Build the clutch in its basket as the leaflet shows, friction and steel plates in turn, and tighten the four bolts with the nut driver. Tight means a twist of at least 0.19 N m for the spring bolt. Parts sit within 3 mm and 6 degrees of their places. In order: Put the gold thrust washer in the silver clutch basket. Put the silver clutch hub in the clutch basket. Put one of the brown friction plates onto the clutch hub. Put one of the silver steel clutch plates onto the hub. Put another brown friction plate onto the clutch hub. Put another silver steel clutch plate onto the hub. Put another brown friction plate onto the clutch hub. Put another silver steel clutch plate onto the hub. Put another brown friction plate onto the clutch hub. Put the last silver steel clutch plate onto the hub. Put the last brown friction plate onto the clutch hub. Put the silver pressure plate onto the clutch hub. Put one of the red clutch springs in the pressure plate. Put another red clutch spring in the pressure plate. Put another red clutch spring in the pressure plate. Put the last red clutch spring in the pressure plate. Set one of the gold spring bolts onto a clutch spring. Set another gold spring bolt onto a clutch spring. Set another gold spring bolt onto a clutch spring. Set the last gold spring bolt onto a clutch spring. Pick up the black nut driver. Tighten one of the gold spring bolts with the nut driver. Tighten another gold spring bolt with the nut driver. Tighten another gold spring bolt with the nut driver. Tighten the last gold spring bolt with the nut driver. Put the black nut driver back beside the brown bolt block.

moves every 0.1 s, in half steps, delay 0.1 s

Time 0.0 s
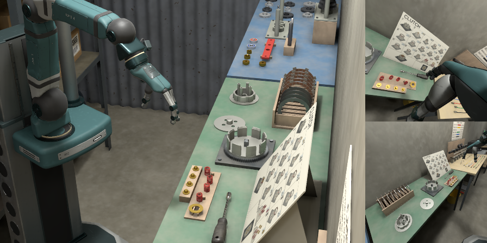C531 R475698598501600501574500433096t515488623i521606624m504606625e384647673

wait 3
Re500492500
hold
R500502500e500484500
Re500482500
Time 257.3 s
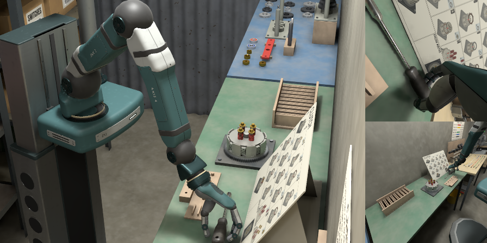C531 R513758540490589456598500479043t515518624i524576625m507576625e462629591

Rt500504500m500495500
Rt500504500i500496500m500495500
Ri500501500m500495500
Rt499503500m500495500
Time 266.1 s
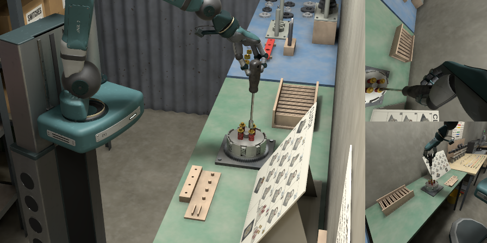C531 R543687639525589462581502558024t516528624i524565625m506567626e427605633

hold
R498498501500500500500
hold
hold
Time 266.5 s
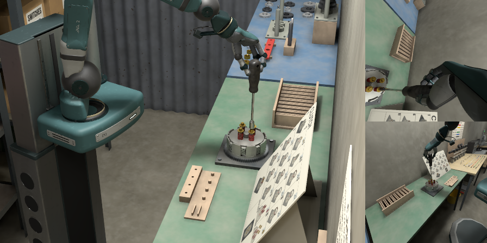C531 R543687639526589462581502559024t516528624i524565625m506567626e426605633

hold
R499502498
R501504498
R501504498
R499504498
R499506498
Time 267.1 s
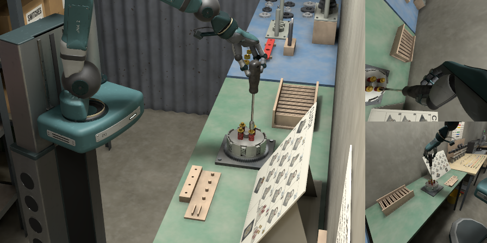C531 R543688639526589462581502559024t516528624i524565625m506567626e427605633

R499506498
hold
hold
hold
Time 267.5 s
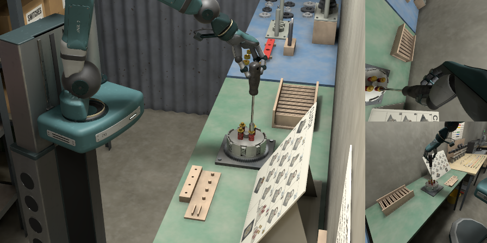C531 R543689639526589462581502559024t516528624i524565625m506567626e427605633

R500500500502504501500t499523492i499491498m500486494
R502498499508510506500t498516495i499495499m500489496
R505498496522526512500t498511497i500497500m500491497
R507496496534544517500t498509498i500498500m499493497
R509496493540556518500t499507499i500499500m499494498
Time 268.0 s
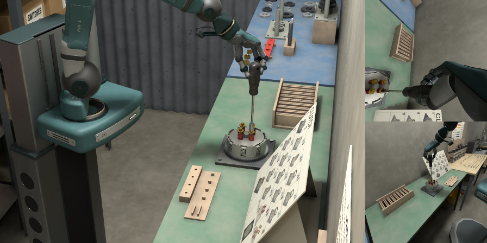C531 R543689639519592466586501552025t515527624i524566625m507568626e429605633

R506498492541558513500t499506499i500501500
R504498491542560509500t500505499m500495499
R504498491541562505500t500505499i500500499m500496499
R502500491541560499500t500504499i500499500
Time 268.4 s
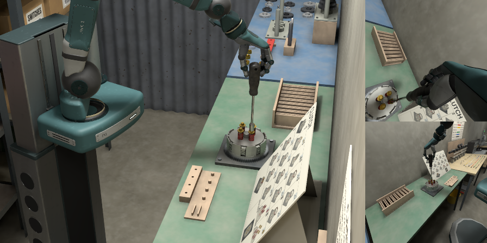C531 R544689638499600496600501507027t514525625i524566625m506567625e433606633

R499502490540560495500m500497499
R497502490541560490500t501504499
R495502491542558486500t501504499i500501500
R493504491542554480500
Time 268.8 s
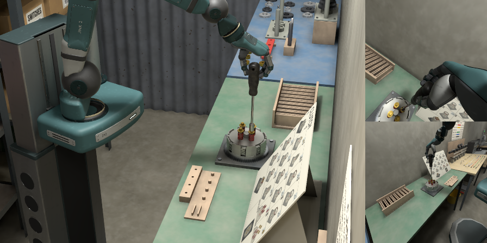C531 R544689638505597522595502470027t514524624i524565625m506567625e431605633

R491504492544552473500m500497500
R491508492545548468500t501503500
R491508492543540467500
R494508493527524478500
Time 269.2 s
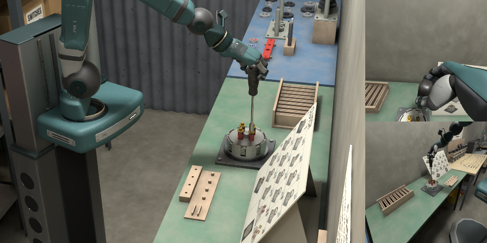C531 R544689637538580546576502435028t514524625i524566625m506568626e423604632

R497508497510510491500t501504499
R500510500501502498500
R500510500
hold
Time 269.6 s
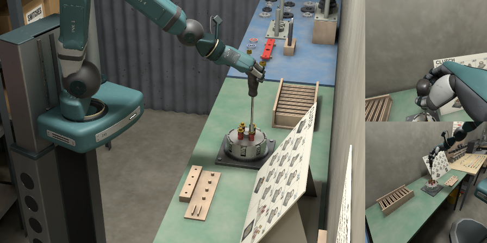C531 R543690637547573549571502429028t515524624i524567625m506567626e423604632

hold
hold
Rt500503500m500498500
R502500501499498502500t500501500m500499500
R502496501492492509500t500499500i500501500m500501500
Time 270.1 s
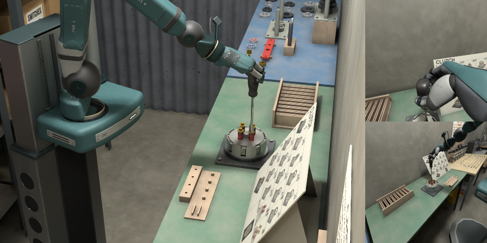C531 R543690637547573549571502429029t515523625i524567625m507568626e424604632

R505492503480484516500t500497500i500504500m500503500
R510488505459462532500t500495500i500506500m500505500
R512484507443438550500t500488499i500513500m500513499
R515486508441422556500t500491500
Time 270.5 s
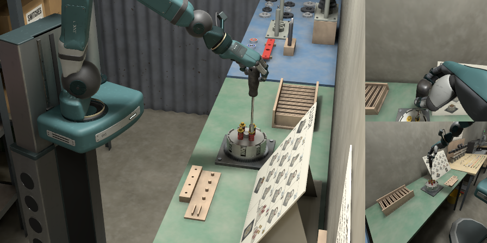C531 R544689637525589539583501444037t515520625i524572625m507572626e425605632

R513490509448414557500
R512494511455408554500t500499500m500502500
R510496512464404554500
R506500513472402554500
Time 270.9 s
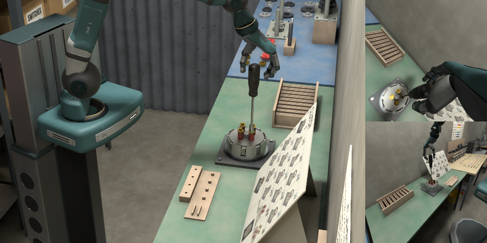C531 R545688637474596501596526499054t515512624i524581625m507582625e442608633

R503500512479398552500
R499500513485394542500
R495500510492390529500
R490500507496388516500
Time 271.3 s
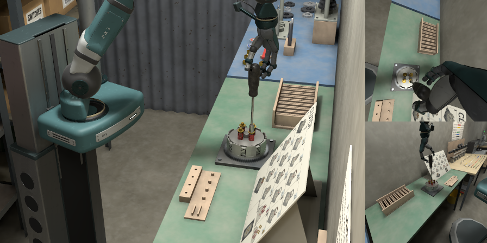C531 R545687638460582459561557555053t515513624i524581625m507581625e461616635

R489500505497386505500
R487500504500384500500
R485500500500384500500
R487502498501384502500
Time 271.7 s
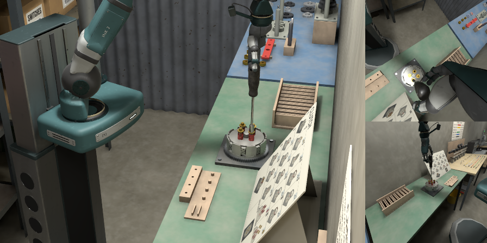C531 R544687638501580440499560580053t515513624i524581625m507581625e460616637

R488502495501384502500
R490502493500384500500
R491504490500382500500
R493504490500384500500
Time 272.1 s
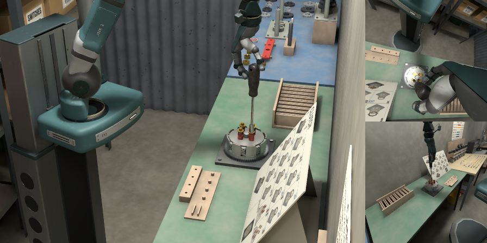C531 R543688638545580460440560553053t515513624i524581625m507581625e453612637

R497504488500392500500
R498502492500430500500
R499500498500472500500
hold
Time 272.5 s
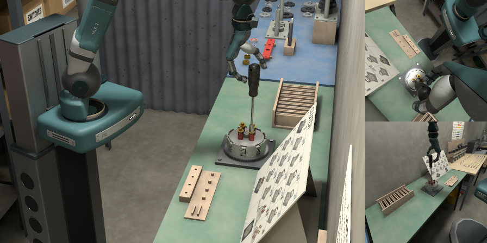C531 R543688637560580495421560507053t515513624i524581625m507581625e448610635

hold
Rt500506500i500495500m500495500
hold
Ri500495500m500495500
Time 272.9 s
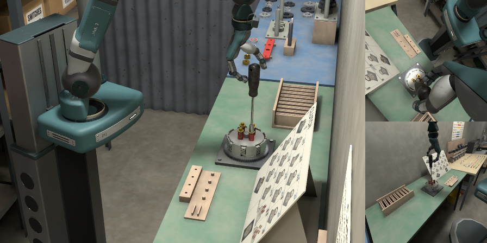C531 R543688638560580495421560507048t515515624i524579625m507579625e448610635

Rt500504500i500495500m500495500
Rt500504500i500495500m500495500
Rt500499500i500495500m499500500
Ri500495500m500501500
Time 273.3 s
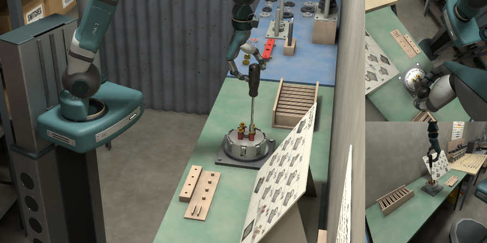C531 R543688638560580495421560507041t515518624i524573625m507576626e448610635

Rt500503500i500499500m500498500
Rt500509499i499499500m500495499
Rt501514498i499497499m500493498
R500500500500508500500t501511498m500494498
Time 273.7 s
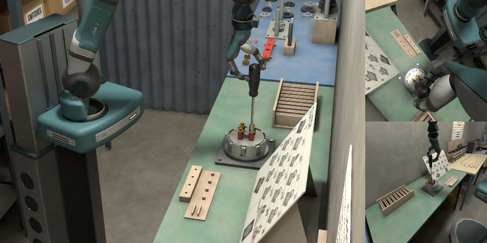C531 R543688638560580495420560507040t515519624i524572626m506576626e448610635

R501502504500546500500t500508499i500497499
R505502509500590500500t500508499i500496499
R508500512500614500500t500507499i499497500
R509500510500618500500t501509499
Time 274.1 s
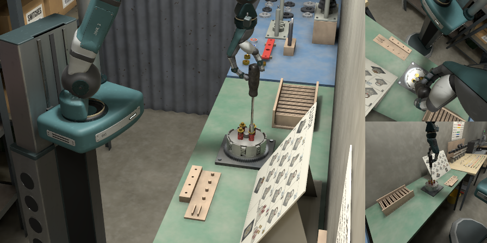C531 R543688638548580465435560547039t515519624i524571625m506576625e452612636

R510502507499618498500t501510498i499496499m500493498
R512502505499618498500t501511498m500492498
R513502502499618498500
R514500498499618498500
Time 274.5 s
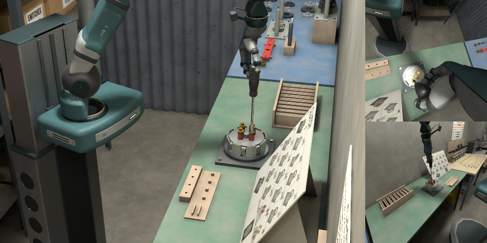C531 R544688638505580440493560579039t515519624i524571625m506576625e460615637

R511500495500618500500
R510500493500618500500
R510502491499618498500
R507502490499618498500
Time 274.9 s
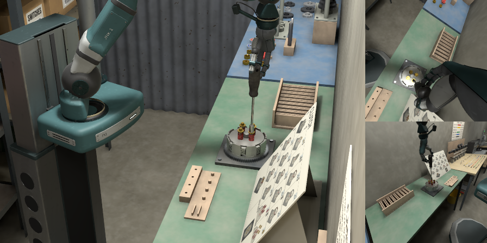C531 R545688638458580456555560558039t515519624i524571625m506576625e465619636

R504500486500618500500
R502500487500618500500
R501502487500618500500t502509499i500497500m500493499
R496500487500616500500t502508499m500494499
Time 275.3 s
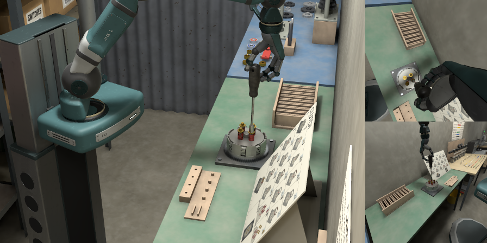C531 R545688637440580497580560505039t515520624i524571625m506576625e465619633

R494500487501616502500
R493502490501618502500t501507499
R491502490500618500500t500508499
R488502493500618500500t500509498
